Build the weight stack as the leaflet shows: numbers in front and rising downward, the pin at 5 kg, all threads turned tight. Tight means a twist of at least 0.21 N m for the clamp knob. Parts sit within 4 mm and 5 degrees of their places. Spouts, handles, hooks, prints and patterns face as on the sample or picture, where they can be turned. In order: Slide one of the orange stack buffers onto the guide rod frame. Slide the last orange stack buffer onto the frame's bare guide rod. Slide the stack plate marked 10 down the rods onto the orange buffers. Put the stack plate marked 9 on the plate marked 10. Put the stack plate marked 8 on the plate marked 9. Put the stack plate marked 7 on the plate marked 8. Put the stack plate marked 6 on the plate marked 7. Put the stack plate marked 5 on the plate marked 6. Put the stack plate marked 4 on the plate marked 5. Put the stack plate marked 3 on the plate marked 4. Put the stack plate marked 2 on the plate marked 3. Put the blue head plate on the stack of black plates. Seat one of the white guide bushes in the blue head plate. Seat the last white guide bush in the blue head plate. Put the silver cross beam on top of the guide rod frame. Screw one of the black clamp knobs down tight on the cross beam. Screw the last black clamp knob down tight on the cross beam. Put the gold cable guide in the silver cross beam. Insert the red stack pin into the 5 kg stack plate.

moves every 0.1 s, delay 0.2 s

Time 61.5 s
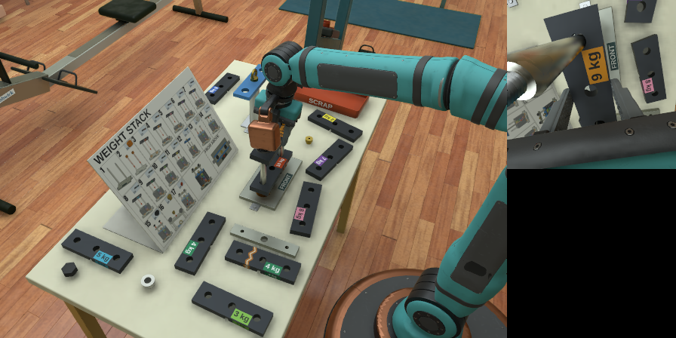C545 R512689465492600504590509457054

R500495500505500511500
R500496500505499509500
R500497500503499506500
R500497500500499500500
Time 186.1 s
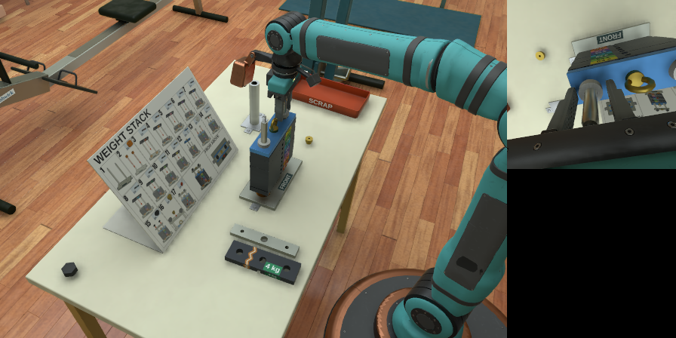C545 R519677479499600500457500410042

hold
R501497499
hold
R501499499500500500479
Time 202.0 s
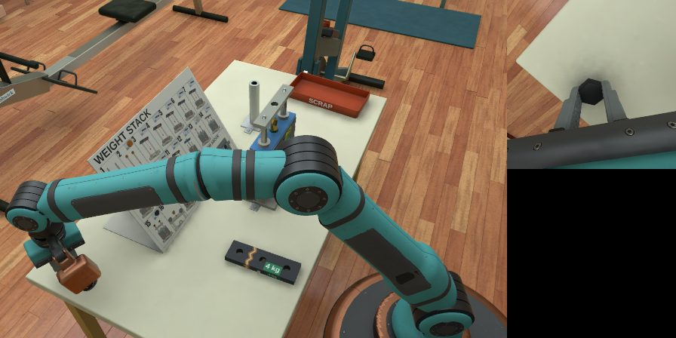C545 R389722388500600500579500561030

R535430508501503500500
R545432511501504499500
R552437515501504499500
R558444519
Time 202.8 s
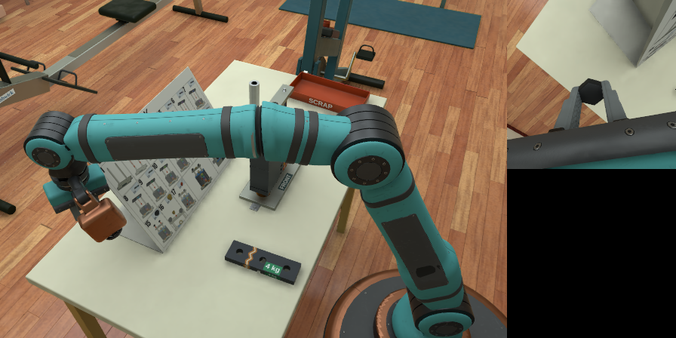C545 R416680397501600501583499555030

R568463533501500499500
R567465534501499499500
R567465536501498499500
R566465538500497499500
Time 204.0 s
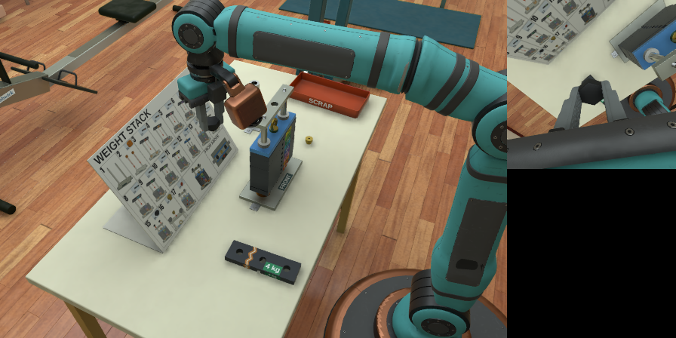C545 R482646435501600501578499563030

R553511533500494500500
R538520523500496500500
R523523514
R511517506
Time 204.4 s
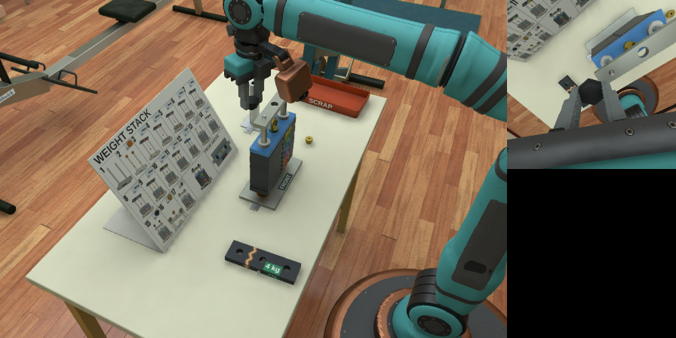C545 R502646448500600500573500568030

hold
hold
R501499500
hold
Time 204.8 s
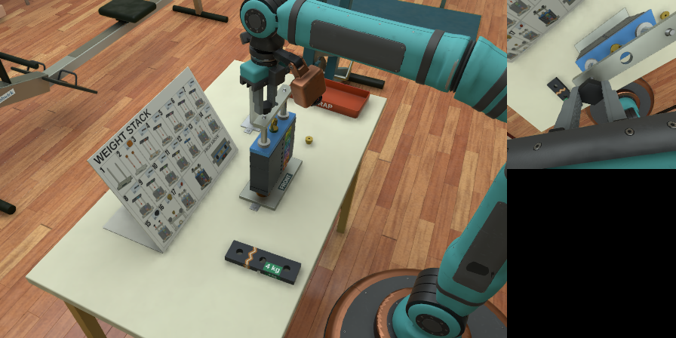C545 R506651451500600500573500569030

R501499500
R501501500500499500500
R501504501
R501506501
R501506501
R501506500
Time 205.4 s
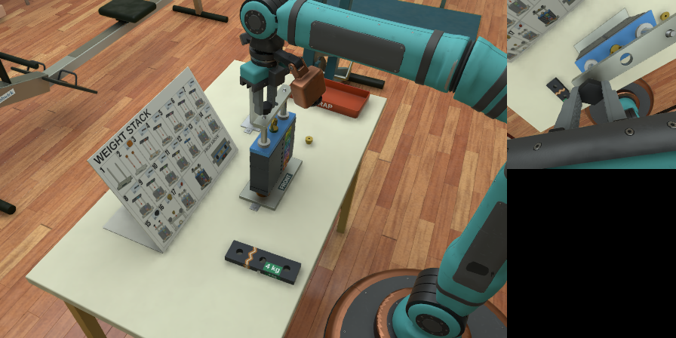C545 R506652451500600500572500569030

R501506499
R501504499
hold
hold
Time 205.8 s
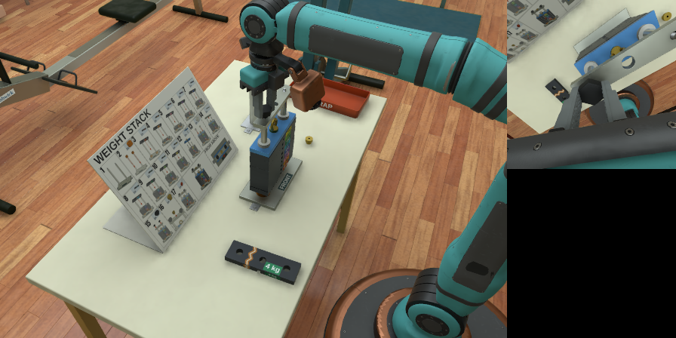C545 R506655451500600500572500569030

R501501500500522501500
R501501500500545501500
R501501500500563501500
R501501500500567501500
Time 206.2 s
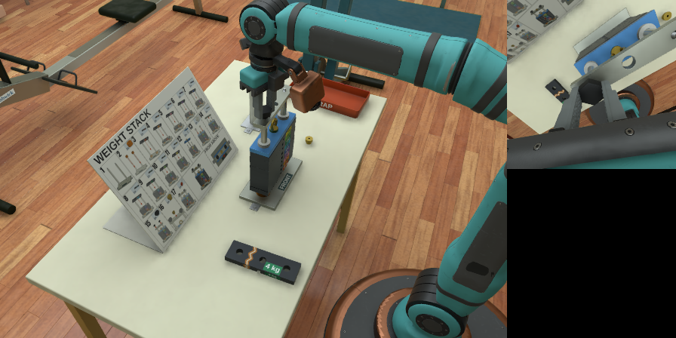C545 R506655451500600500580500561030

R501501500500568501500
R501501500500568501500
R501501500500568501500
R501501500500568501500
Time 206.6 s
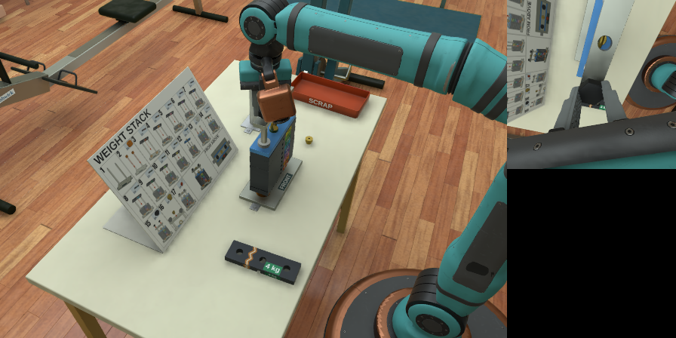C545 R506655451500600500599500487030

R501501500500569501500
R501501500500569501500
R501501500501569501500
R501501500501568500500
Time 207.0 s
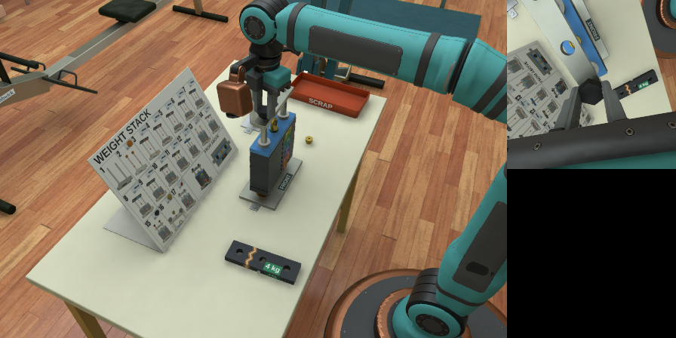C545 R506655451500600500560500420030

R501500500501568500500
R501500500501568500500
R501500500501569500500
R501500500501569500500
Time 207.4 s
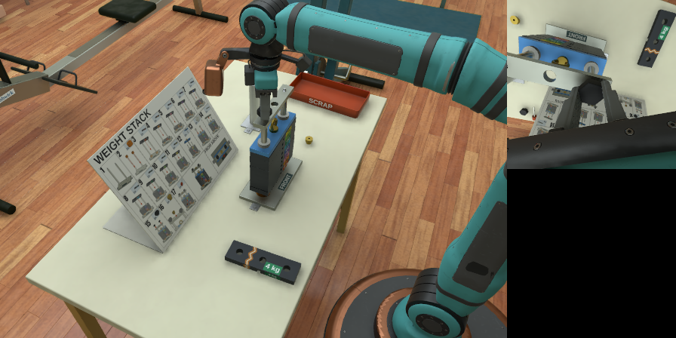C545 R506655451500600499484499401030

R501500500501568500500
R501500500501568500500
R501500500501568500500
R501500500500569500500
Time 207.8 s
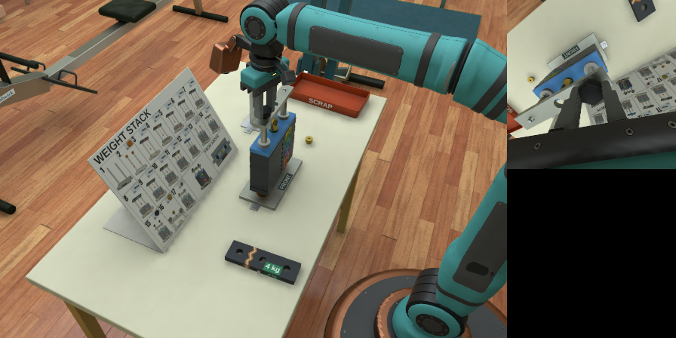C545 R506655451500600500418500443030

R501500500500569500500
R501500500500568500500
R501500500500568500500
R501500500500568500500
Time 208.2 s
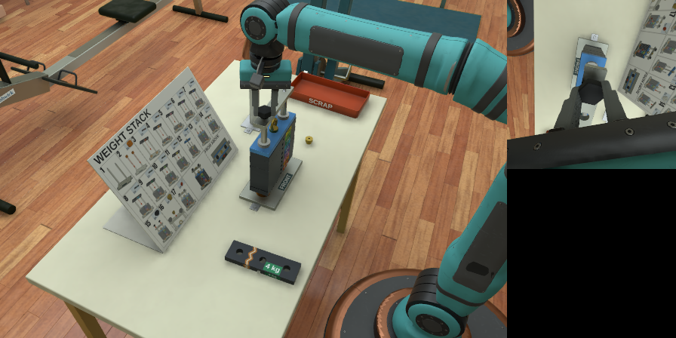C545 R506655451500600500401500510030

R501500500500569500500
R501500500500569500500
R501500500500568500500
R501500500500566500500
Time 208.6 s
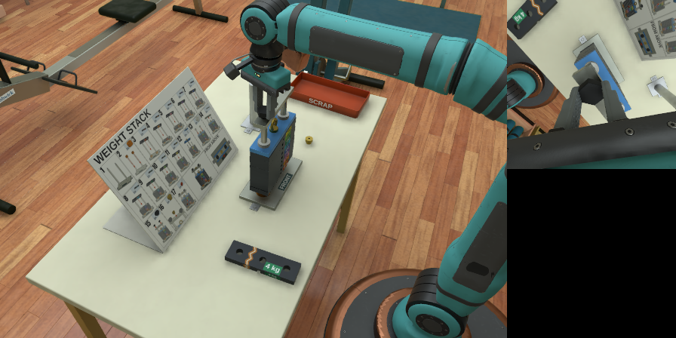C545 R506655451500600500446500584030

R501500500500558500500
R501500500500546500500
R501500500500529500500
hold
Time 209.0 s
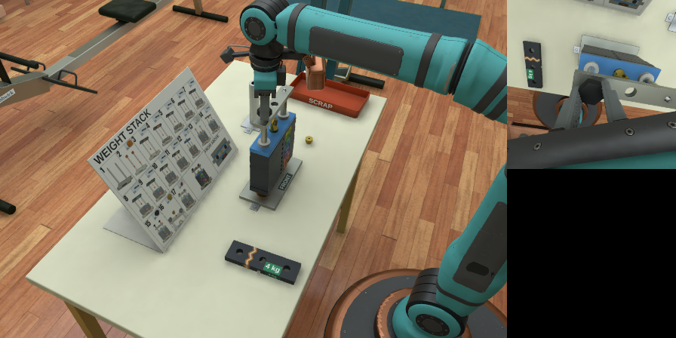C545 R506655451500600500510500599030

hold
hold
hold
R501500500500500500515
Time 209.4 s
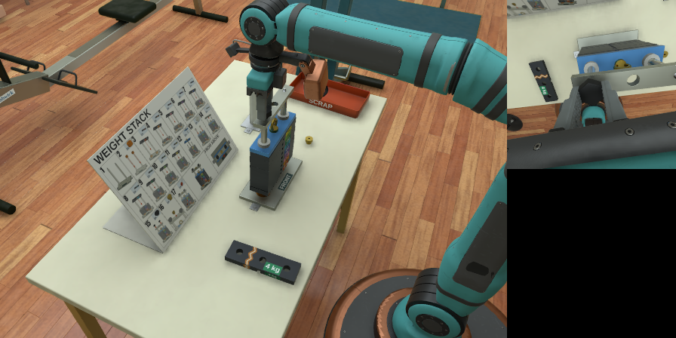C545 R506655451500600500534500594030

hold
hold
hold
R502498499500488500500
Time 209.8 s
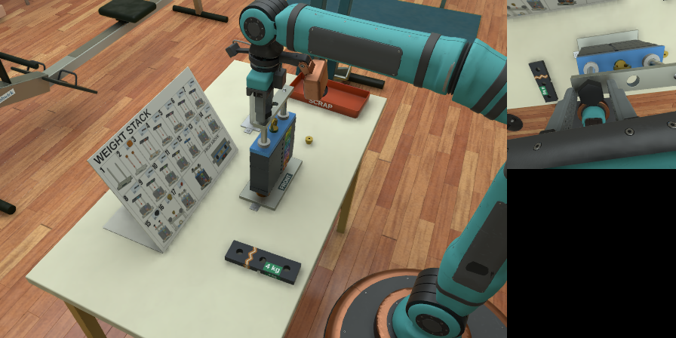C545 R506655452500600500535500594045

R502498499500465500500
R501498499500444500500
R501499499500433500500
R501499500500430500500
R501499500500430500500
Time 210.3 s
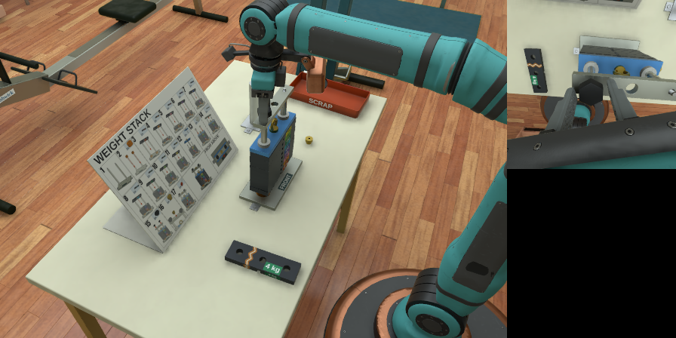C545 R506655452500600500493500600045

R501499500500429500500
R501499499500429501500
R502499499500429501500
R502498499500430501500
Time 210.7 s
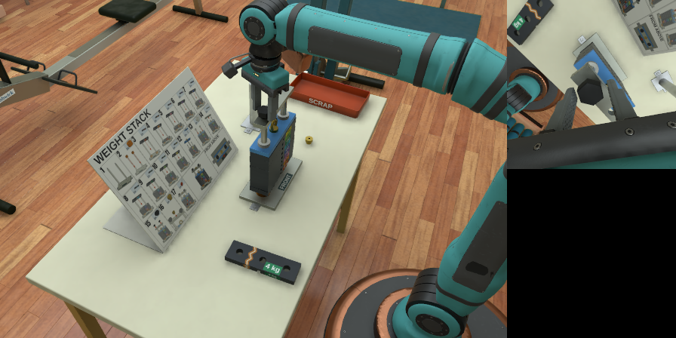C545 R506655452500600500422501562045

R502498499501430500500
R501499499501430500500
R501499499501429500500
R501499500500429500500
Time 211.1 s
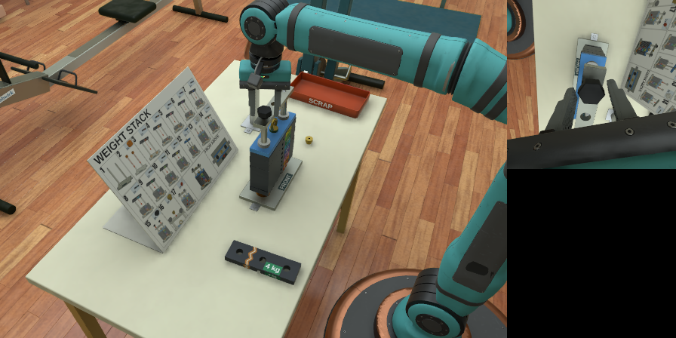C545 R506655452500600500400500494045

R501498500500429500500
R501499500500430500500
R502499499500430500500
R502499499499430500500
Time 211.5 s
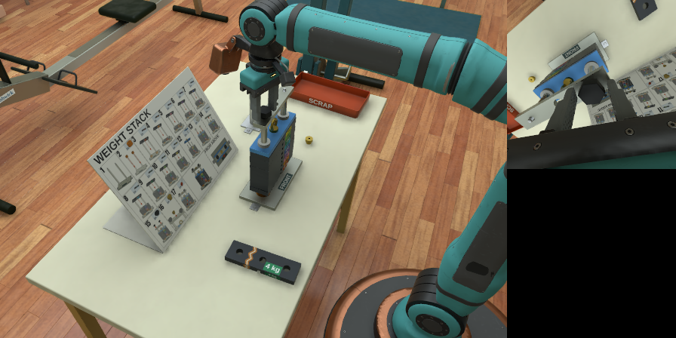C545 R506655452500600501446501416045

R502498499499429500500
R501498500499429500500
R501499500500429500500
R501499500500429500500
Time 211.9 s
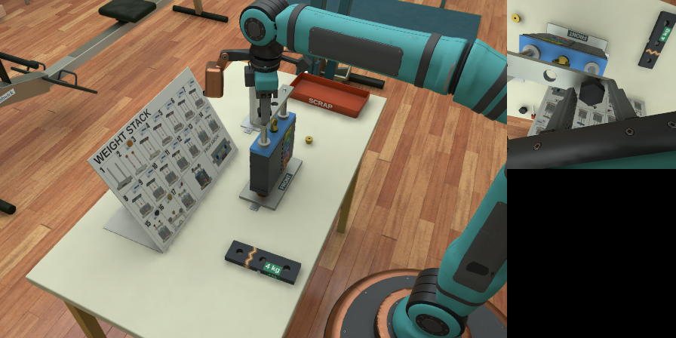C545 R506655452500600500516500401045

R501499499500430500500
R501499499500430500500
R501499499500436500500
R501499499500446500500
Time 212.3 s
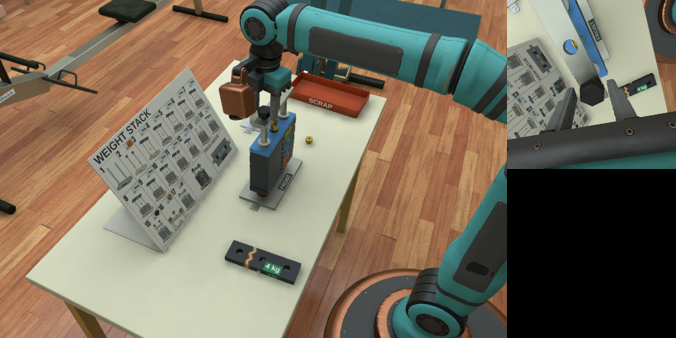C545 R506655452500600500589500455045

R501498500500463500500
R501498500500480500500
hold
R502499499
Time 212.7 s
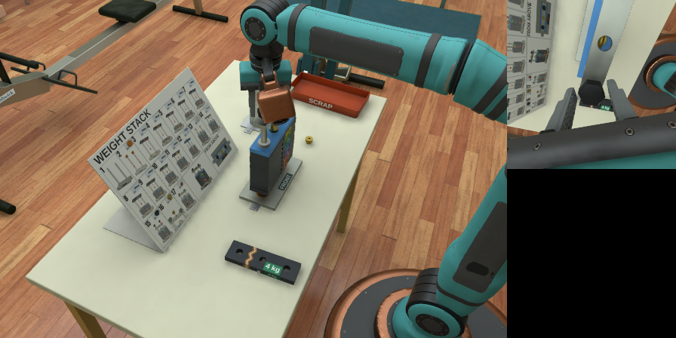C545 R506655452499600500599501510045

hold
R502499499500500500460
R501499499500500500460
R501499499500500500469
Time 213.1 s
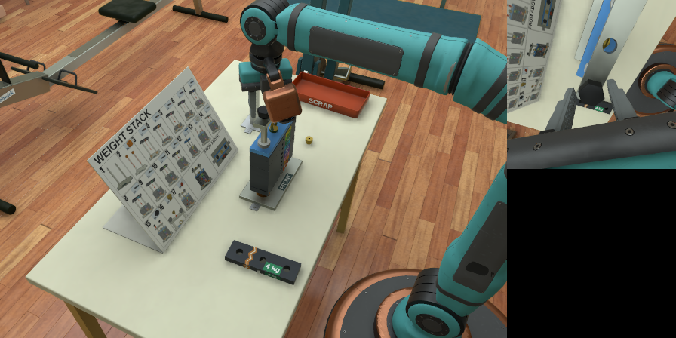C545 R506655452500600500599500517045

hold
R501499499500504500500
R501499499500523500500
R501499499500546500500
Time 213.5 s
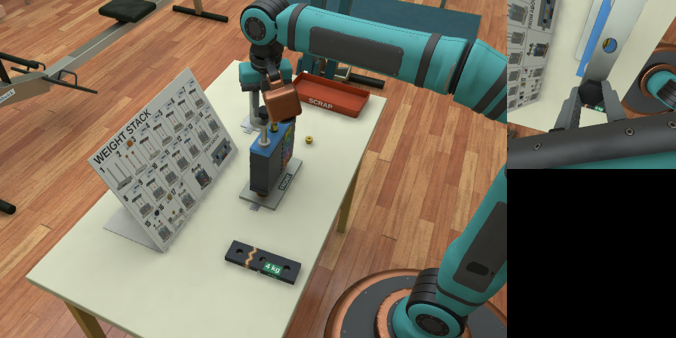C545 R506655452500600500599500517030

R501499499500563500500
R501499500500569500500
R501499500500570500500
R501499500500571500500
